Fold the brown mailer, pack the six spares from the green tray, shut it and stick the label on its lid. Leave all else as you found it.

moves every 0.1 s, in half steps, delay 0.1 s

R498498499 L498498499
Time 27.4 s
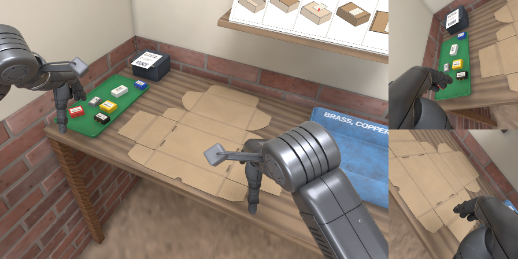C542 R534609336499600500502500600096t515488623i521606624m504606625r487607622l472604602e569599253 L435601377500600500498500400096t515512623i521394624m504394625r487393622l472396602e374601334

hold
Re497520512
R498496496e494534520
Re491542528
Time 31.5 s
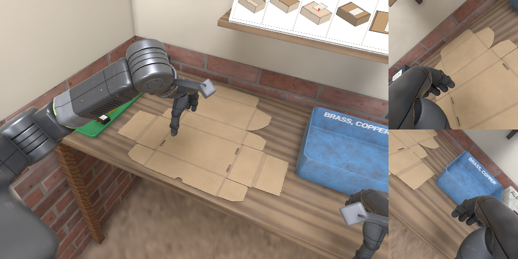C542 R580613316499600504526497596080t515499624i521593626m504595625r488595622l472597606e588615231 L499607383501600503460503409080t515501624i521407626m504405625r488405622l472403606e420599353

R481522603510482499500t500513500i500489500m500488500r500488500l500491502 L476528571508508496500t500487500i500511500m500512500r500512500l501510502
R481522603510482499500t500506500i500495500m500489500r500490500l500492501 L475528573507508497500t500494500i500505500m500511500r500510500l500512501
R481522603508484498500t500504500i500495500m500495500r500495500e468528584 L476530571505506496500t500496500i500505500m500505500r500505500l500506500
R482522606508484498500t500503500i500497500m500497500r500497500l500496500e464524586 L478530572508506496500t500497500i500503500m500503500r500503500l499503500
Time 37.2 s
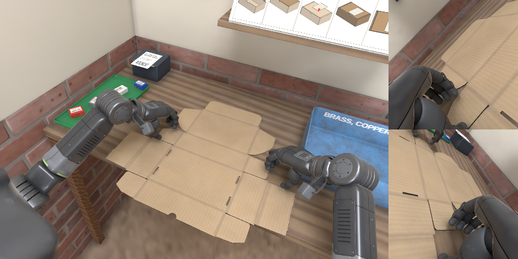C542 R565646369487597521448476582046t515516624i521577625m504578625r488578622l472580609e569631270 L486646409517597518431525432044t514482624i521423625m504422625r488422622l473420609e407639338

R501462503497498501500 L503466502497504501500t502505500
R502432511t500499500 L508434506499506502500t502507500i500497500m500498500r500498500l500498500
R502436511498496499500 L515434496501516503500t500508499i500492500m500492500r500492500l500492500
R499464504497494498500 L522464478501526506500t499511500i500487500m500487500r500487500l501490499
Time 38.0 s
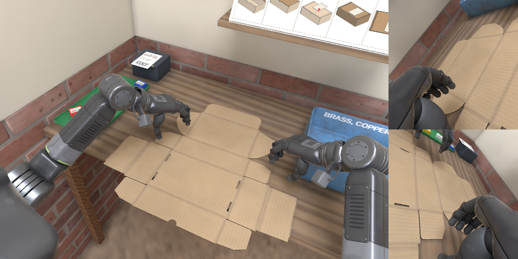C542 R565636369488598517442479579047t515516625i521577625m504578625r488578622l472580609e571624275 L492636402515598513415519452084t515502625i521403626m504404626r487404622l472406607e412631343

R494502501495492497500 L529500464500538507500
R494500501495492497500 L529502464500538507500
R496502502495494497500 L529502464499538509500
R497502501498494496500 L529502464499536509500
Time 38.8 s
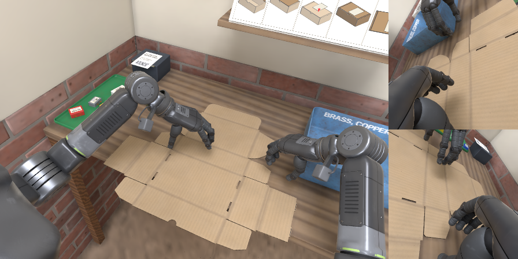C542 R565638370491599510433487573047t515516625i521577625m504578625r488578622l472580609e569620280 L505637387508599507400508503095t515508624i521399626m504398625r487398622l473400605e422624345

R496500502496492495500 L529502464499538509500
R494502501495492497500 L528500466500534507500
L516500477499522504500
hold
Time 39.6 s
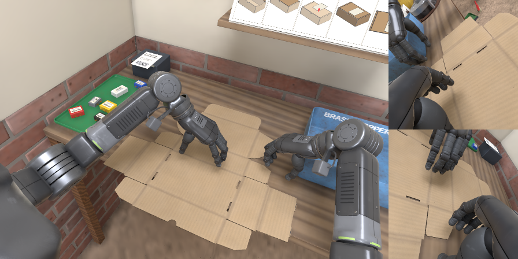C542 R564639371494600506429491569047t515516625i521577625m504578625r488578622l472580609e568617283 L512638379502600504406501533095t515508624i521399626m504398625r487398622l473400605e432618345

L499498502
hold
L497496501
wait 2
Ri500502501m500499500
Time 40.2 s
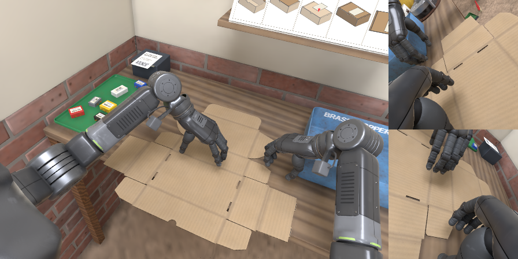C542 R564639371493600506429491570047t515516625i521577625m504578625r488578622l472580609e568617283 L512638380502600504406501533095t515508624i521399626m504398625r487398622l473400605e432618345

Rt500494501i499509502m500489495r500494498l500498500
Rt500484501i497517501m501474480r501477487l503484497
Rt500476499i495520499m502469460r502466468l506464482
Rt500478497i495519496m501480461r502471454l506461460
Rt500487497m501493472r502485462l503477456
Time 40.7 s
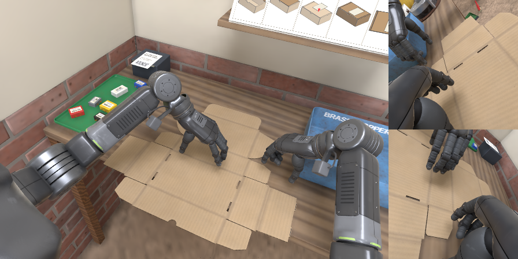C542 R564639371493600506429491570057t515501626i518594627m505551604r488554607l475561605e568617283 L512638380502600504406501533095t515508624i521399626m504398625r487398622l473400605e432618345

Rl501495473
Rm501499494l500502488
Rm500499497r500501495
hold
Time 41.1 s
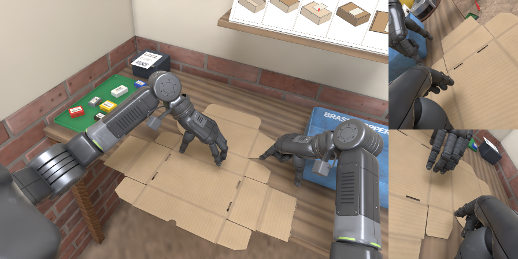C542 R564639371493600506429491570070t515488623i515601625m506544576r490539570l479539563e568617283 L512638380502600504406501533095t515508624i521399626m504398625r487398622l473400605e432618345

Rr500500498l500500499
Rr500500499
hold
R494502501t500510501i500496500 L496502499
R488512504500498500500t500515501i500490500 L489510502
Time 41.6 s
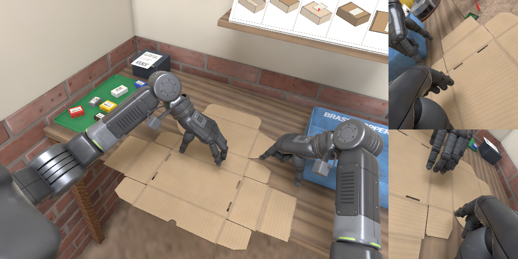C542 R564639371493600506429491570069t515488623i515601625m506544574r490540566l479539560e568617283 L512638380502600504406501533095t515508624i521399626m504398625r487398622l473400605e432618345

R482522505500496500500t500515499i500490500 L482516505
R478526507501494498500t500512492 L479518505
R477524506501494498500t501513484i500493490 L481518507
R479524505500496500500t501510485i501489483 L482518505
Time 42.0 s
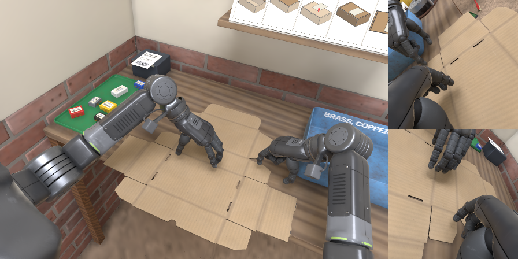C542 R561644372494600506427491567044t515507620i515589625m506544574r490540566l479539560e566619284 L509642381502600504406501533095t515508624i521399626m504398625r487398622l473400605e430620345

R483524503500496500500t500505491i501490483 L485520504
R485526504t499503498i500499500 L489524502
R488524504t500509498i500496503m500500498r500500498l500500498 L492526502
R490524501t500501500i500499498m501500500r499500500l500500499 L494526501
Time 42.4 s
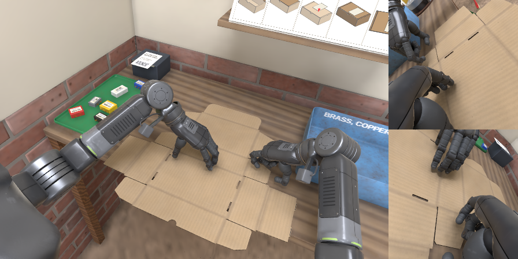C542 R558649373493600506425491566031t516516608i515580613m506544574r490540566l479539560e564621285 L507647382502600504406501533095t515508624i521399626m504398625r487398622l473400605e428622344

R490518501t500505500i501491493m500500498r500500499l500500499 L496522499
R488510504t501509498i502488491m500500497r500500497l501500497 L497522498501498503500
R486504507t500497499i500502498m500500501r500500501l501500501
R482502509r500500502 Li500499500
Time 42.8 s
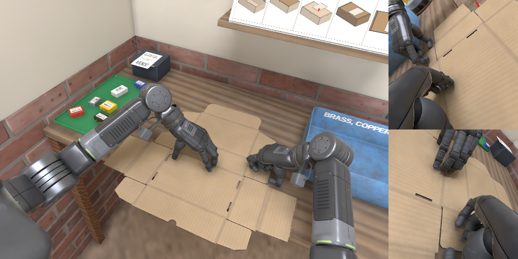C542 R556652374494600506425491566019t516522607i517568606m506544571r490540563l479539557e563623285 L507648382504600505406502533095t514509624i521399626m504399624r487398622l473400605e427624344

R482498509t500493500r500500502l500500502 Lt502499500
R487492506t501497500r500500501
R491486503t502499499 L496520499
R492478502 Lt502498501m499498502
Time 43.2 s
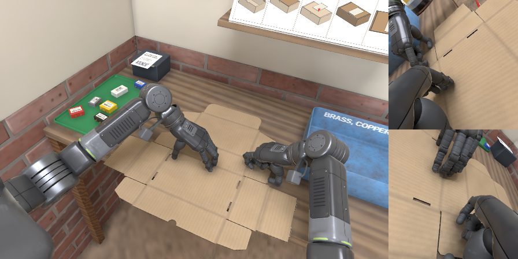C542 R554652375494600506425492566032t514514607i516577607m506544574r490540566l479539559e562623286 L507648382504600505406502533096t514510623i521398626m505399624r487398622l473400605e427624344

R489472502t503501499
R486468503t503502498 Lt502497501
R482466505502500501500
R480466508502500504500t503503498 Lt501497501
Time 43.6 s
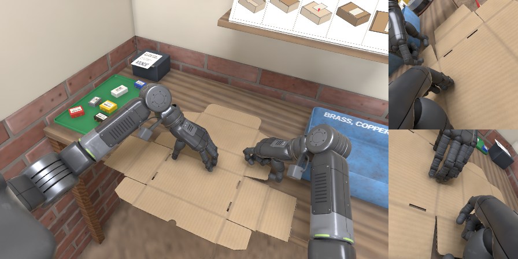C542 R554647375494600506425491566032t515514607i516577607m506544574r490540566l479539559e562622287 L507648382504600505406502533096t515509624i521398626m505399625r487398622l473400605e427624344

R476468508504500505500t503503498
R472470510506500506500t503503498 Lt502496501m498497501
R469474510506500509500t503503498
R465478513508500513500
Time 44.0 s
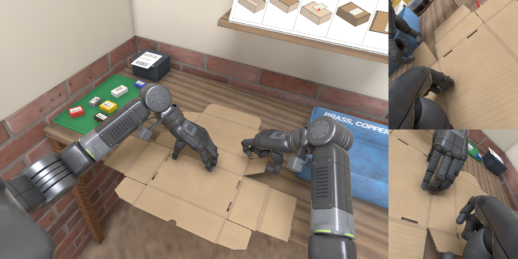C542 R551640377491599509425487565029t516516607i516577607m506544574r490540566l479539559e562620288 L507648382504600505406502533096t514509624i521398625m504399625r487398622l473400605e427624344

R461482515510500514500
R458488515511500512500
R458498520511502512500t502498500
R457508524510504514500 Lt503496501
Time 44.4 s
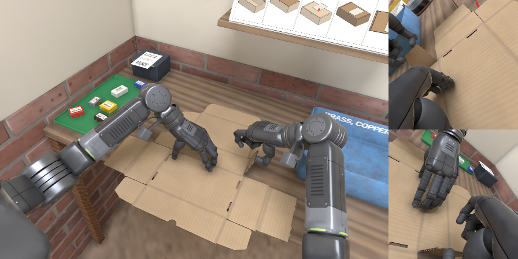C542 R543635380483597516426476563026t517520605i516577607m506544574r490540566l479539559e560621289 L507648382504600505406502533096t514508624i521398625m504398625r487398622l473400605e427624344

R459518528510506514500t501496501
R462516532509508511500t500497500
R464520531507510504500t499497500 Lm498498501
R467526531503512502500t498498500
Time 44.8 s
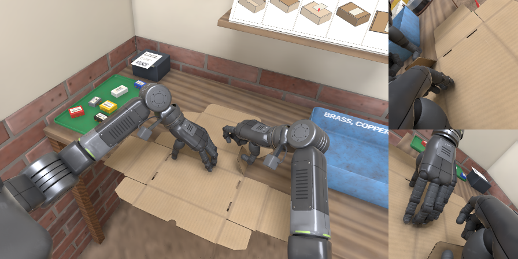C542 R535638386476594523432467565029t518517607i516577607m506544574r490540566l479539559e556626290 L506648382504600505406502533095t515508624i521398625m504398625r487398622l473400605e427624344

R474534528502514501500
R479536524502514501500
R486530517501512498500t499500499
R493516507
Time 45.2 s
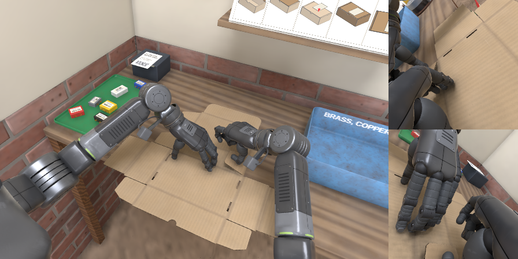C542 R530645392477594526438466571030t517516607i516577607m506544574r490540566l479539559e551629291 L506648382504600505406502533095t515508624i521398625m504398625r487398622l473400605e427624344

R508486496t499500499
R528444480502502501500e529482488
R544412470502504501500
R551402464500506500500 Lm498499501
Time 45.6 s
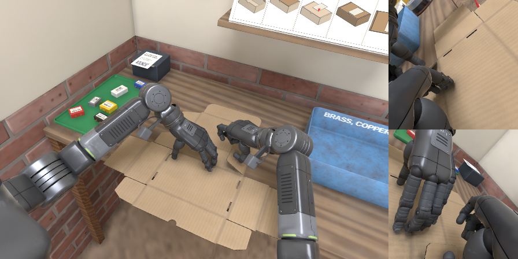C542 R533640390478594527440465572029t516517607i516577607m506544574r490540566l479539559e553629290 L506648382504600505406502533095t515508624i521398625m504398625r487398622l473400605e427623344

R542422470t501500500
R524456485
hold
Lt503496501
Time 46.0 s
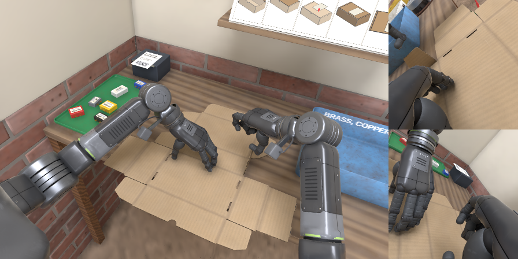C542 R540627385479594527442466574029t516516607i516577607m506544574r490540566l479539559e560624288 L506648382504600505406502533095t515508624i521398625m504398625r487398622l473400605e427623344

R498498499500502500500
R498498499
hold
hold
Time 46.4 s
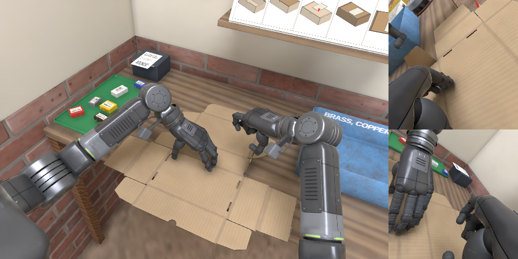C542 R540627385479594527442466574029t516516607i516577607m506544574r490540566l479539559e560624287 L506648382504600505406502533096t515508624i521398625m504398625r487398622l473400605e427623344

hold
R502500501
hold
R501500503 Lm498499500
hold
Lt504496501
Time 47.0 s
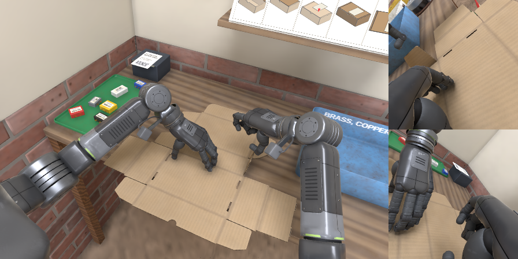C542 R541627385479594527442466574029t516516607i516577607m506544574r490540566l479539559e560624288 L506648382504600505406502533096t515508624i521398625m504398625r487398622l473400605e427623344

hold
R499498494t500502500i500498501 Li500501500
R497496457502508501500t500505500i500495501
R495494415505518503500
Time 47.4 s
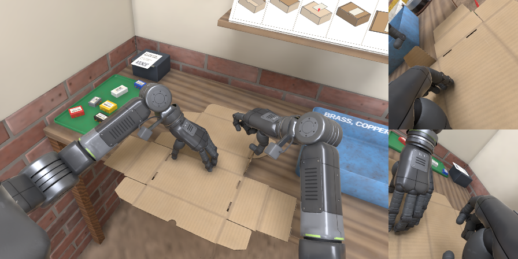C542 R540627385479594527443466574028t516517607i516576608m506544574r490540566l479539559e560624287 L507648382504600505406502533096t515508624i521398625m504398625r487398622l473400605e427623344

R486498392507522504500t501504500i501495500 Lm498500502
R475500390507520504500i501495500
R464508403507518504500t500502500
R453516413507516504500 Lt503496501
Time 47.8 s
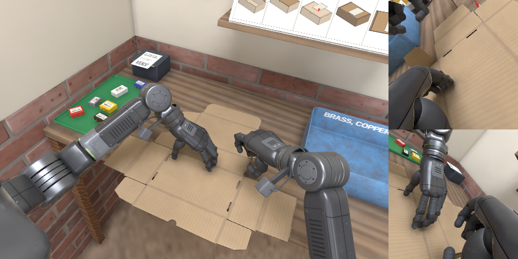C542 R537626364482592535455460580019t517522607i517570608m506544574r490540566l479539559e566636269 L507648382504600505406502533095t515508624i521398625m504398625r487398622l473400605e427623344

R437526422504512505500t500502500
R426532431504510505500t500501499i500497499m500500499r500500499
R416538439505508503500i500500499m499500500r500501500
R411544443506506502500t500501500i500501500m499500500r500501500
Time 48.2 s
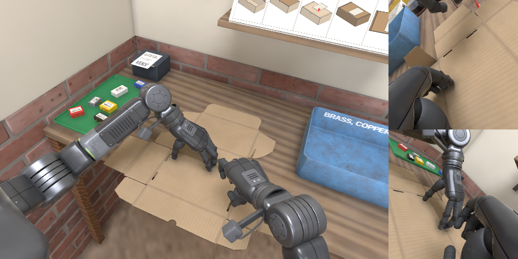C542 R524632348482590541464455582016t517524606i517567608m506544574r490540566l479539559e565645254 L507648382504600505406502533095t515508624i521399625m504398625r487398622l473400605e427623344

R410544447506506502500m500500501r500500501
R409544446505506503500e433560453
R414544456509508504500
R419548467516510506500
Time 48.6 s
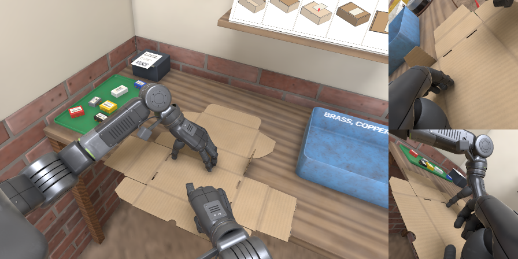C542 R505641337483587546469451581016t517525607i517569608m506543575r490540566l479539559e555657244 L507648382504600505406502533095t515508624i521399625m504398625r487398622l473400605e427623344

R430550486522514507500
R437552501526516508500
R452544518524514507500 Lm499500501
R471534529518510505500
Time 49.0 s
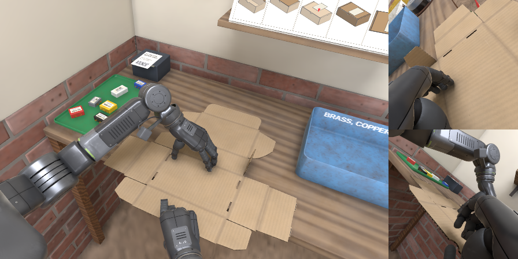C542 R491651335484578561480437575016t517525607i517569608m506544575r490540567l479539559e534667228 L506648382504600505406502533095t515508624i521399625m503398625r487398622l473400605e427623344

R495516540511506502500
R511498544502502501500 Lm499500500
R517470540489500498500
R513448531479500495500 Lt504496501
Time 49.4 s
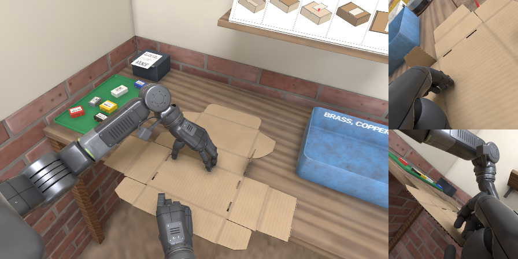C542 R490653344485574565483433572016t517525607i517569608m506544575r490540567l479539559e526669228 L506648382504600505406502533095t515508624i521399625m503398625r487398622l473400605e427623344

R510434531473498494500e537478624
R513434538473498494500e548462636 Lm500500501
R521444551480498494500e550454620 Lm500500501
R528458559488498497500t499502498e552452595 Lt505496501
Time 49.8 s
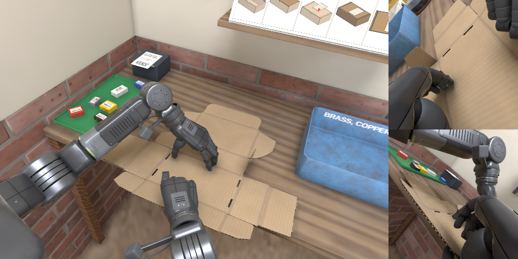C542 R493641350488585551480447583018t519523608i517569608m506544575r490540567l479539559e533665251 L507647382503600506406501533096t514508624i521398625m503398626r487398622l473400605e428622344

R532476567494500498500t498503498e547456570 Li501500500m501500500
R535492574496500499500t496505497
R532510570496498499500t494506498 Lt509496501
R531518562t493507497m500499499 Li504501501m502501500
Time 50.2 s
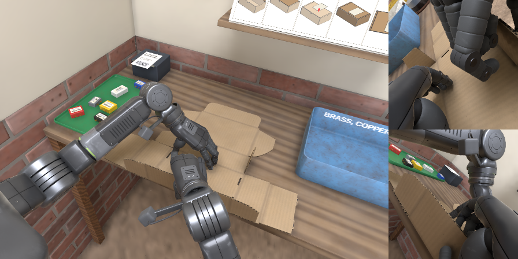C542 R497638361488588546478452585022t524520608i517569608m506545575r490540567l479539559e541657266 L507647383503600507405501532096t511508623i519397625m502397625r487398622l473400605e428623344

R523514542t492510496 Lt511496501
R512504515501502498500t492509496 Lt507498501m503504501
R496486478t492509496 Lt507497501
R484466448498502499500t493506497 Li500501500m503505501
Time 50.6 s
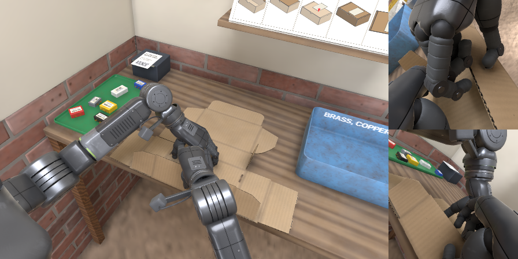C542 R501639367489588545478453586014t517527605i517569608m506543574r490540567l479539559e542655270 L507648383503600506405501532096t515508624i522398625m503396624r487398622l473400605e428623344

R487448433489500498500
R494440433482500495500t499501500
R500458454483500496500t501498502 Lm502506502
R499484480t504495503 Lm502506502
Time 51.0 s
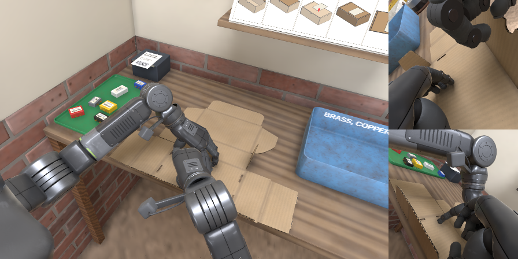C542 R499629355491592539478460589010t512531603i517569608m506543574r490540567l479539559e543653273 L507648383503600506405501533096t515508624i522398625m504396624r487398622l473400605e428623344

Rt504495503 Li499501501
R500498500498500499500
Lm502507502
R498498499
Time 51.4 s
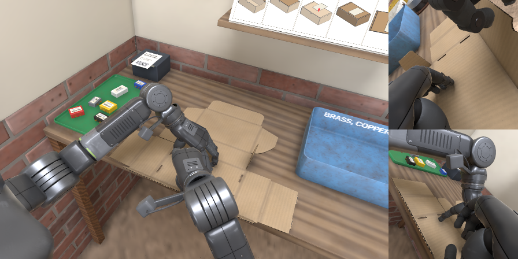C542 R499629354491593537478462590015t516526606i517569608m506543574r490540567l479539559e543651275 L507648383504600506405502533095t515508624i521399626m504396625r487398622l473400605e428623344

R499504494 L493516496m502507502
R498514489 L493508496m502507502
R497524483500502500500 L494498494m502508502
R497526479 L494490494
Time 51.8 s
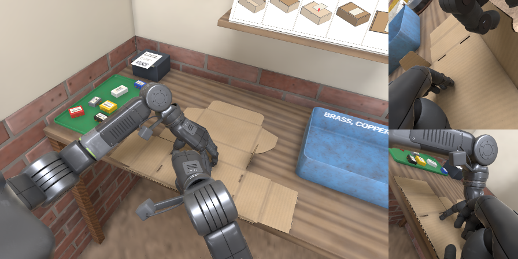C542 R499631352491593536478463590015t517526607i517569608m506543574r490540567l479539559e543652273 L507648383503600505405502533093t519507624i521400626m504397626r487398622l473400605e428623344

R498528482 L495486497t501499500i500498499
R498532489 L498484499t495502500m500500499
R501536496 Lt494503500m499495498
R503536499500502500500
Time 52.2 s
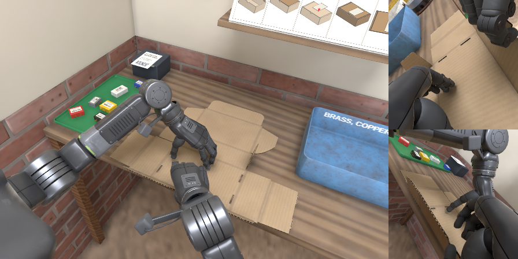C542 R498637350491593537478462590015t517526607i517569608m506543574r490540567l479539559e543656267 L506646382502600505405500532089t519506624i521402627m506403627r487398622l473400605e427622345

R499530497 L499498497t498501500m499496499
R495518489 Lm499498500
R491508482
R488504478
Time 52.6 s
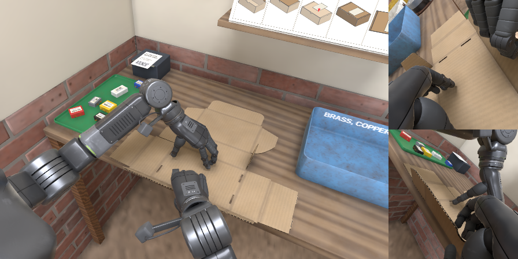C542 R498643348492593537479462590015t517526607i517569608m506543574r490540567l479539559e543658262 L506645382502600505405500533093t515508624i521403627m504398625r487398622l473400605e428622345

R488500475
R490498476
R490498479
Ri500499499
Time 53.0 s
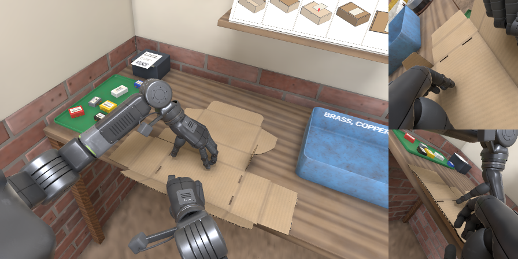C542 R496643344492593537479462590016t517526607i517569608m506543574r490540567l479539559e542660259 L506645382502600505405500532093t515508624i521403627m504398625r487398622l473400605e428622345

R498500496
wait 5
Ri499500501 L499498497
hold
hold
hold
R498498503503512499500
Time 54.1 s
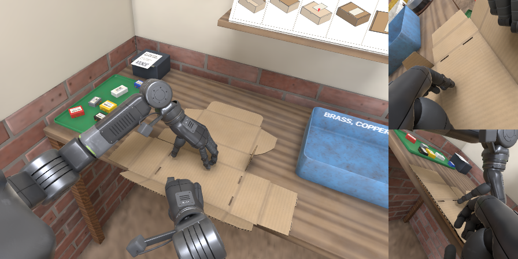C542 R496643343492593537479463590016t517525607i517569608m506543574r490540567l479539559e542660259 L506645382502600505405500532093t515508624i521403627m504398625r487398622l473400605e428622345

R497498508508526498500i500499499
R495496511510532499500
R496496509510534499500e468508508
R498498511508534498500i500501500e484498516
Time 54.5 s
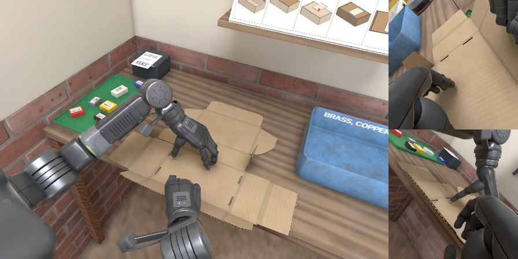C542 R496643345497591541492459591015t517525607i517568608m506543574r490540567l479539559e537662259 L506645382502600505405500533093t515508624i521403627m504398625r487398622l473400605e428622345

R498498511508534498500e492494523
R497496512508534498500e489492527
R497496512509534497500e477498523
R497496512511534498500e463502519
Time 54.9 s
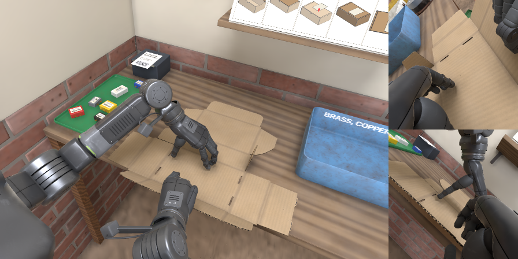C542 R496643348509589546514454587016t517526607i517569607m506543574r490540567l479539559e534661263 L506646382502600505405500532093t515508624i521403627m504398625r487398622l473400605e428622345

R498500511510532499500
R499502512507526500500
R501506510504518498500
R501504506503510499500
